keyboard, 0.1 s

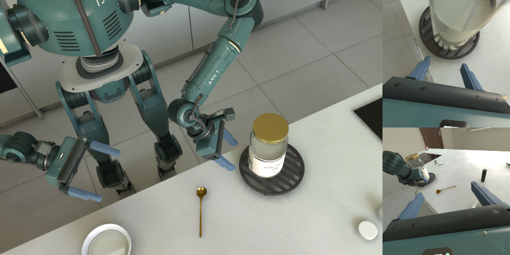R -262 736 411, 94 26 -23, -24 0 -97, 110. L 38 862 527, 56 83 -9, -16 0 -99, 70. Camera 920, -7 81 59, 100 8 0

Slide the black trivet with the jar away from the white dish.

L> d1 f9
